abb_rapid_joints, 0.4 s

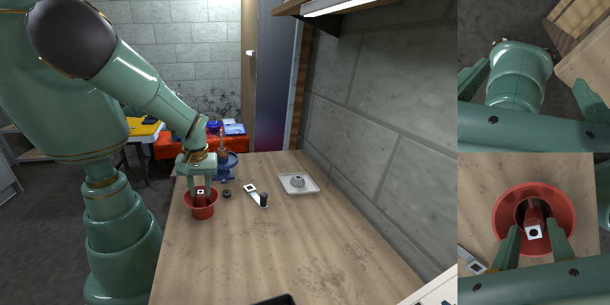R joints 23 91 -66 118 81 -59 -4, 246 -450 83, 1 0 -100, -83 56 0, 35. L joints 23 -5 -48 88 61 -133 99, 347 -22 55, 0 0 -100, 0 -100 0, 110. Torso joints 468. Base. Camera 46 -913 473, 49 74 -46, 83 -56 -3
T_ROB_R: MoveAbsJ [22.9,90.8,-65.6,117.7,81.4,-59.1,-3.9], vmax, fine, tool0;
T_ROB_R: g_MoveTo 34.8;
T_ROB_L: MoveAbsJ [22.5,-4.9,-47.9,88.1,61.0,-132.9,99.1], vmax, fine, tool0;
T_ROB_L: g_MoveTo 110.0;
Set_torso [468.4];
Set_base [0.0,0.0,0.0];

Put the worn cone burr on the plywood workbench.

T_ROB_R: MoveAbsJ [26.4,91.6,-60.5,121.4,88.9,-69.8,-1.7], vmax, fine, tool0;
T_ROB_R: g_MoveTo 72.8;
T_ROB_L: MoveAbsJ [22.6,-4.9,-47.9,88.0,61.0,-132.9,99.0], vmax, fine, tool0;
